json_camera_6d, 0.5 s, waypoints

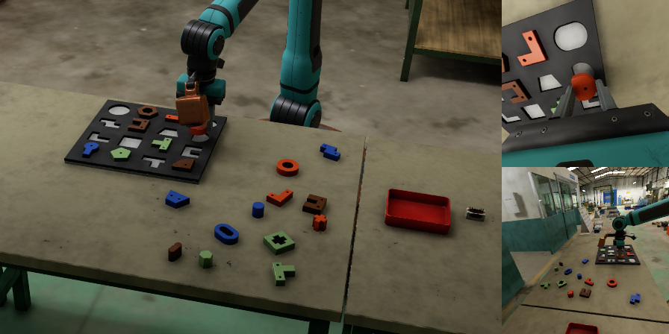R -126 -107 1936, -6 83 55, 97 17 -15, 39. Camera 1040, 6 -83 -55
{"arm": {"position": [-0.126, -0.107, 1.936], "rotation": [0.218, -0.525, 0.823, 0.974, 0.172, -0.148], "gripper": 0.039}}

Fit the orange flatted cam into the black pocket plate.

{"arm": {"position": [-0.124, -0.099, 1.956], "rotation": [0.193, -0.534, 0.823, 0.979, 0.158, -0.126], "gripper": 0.029}}
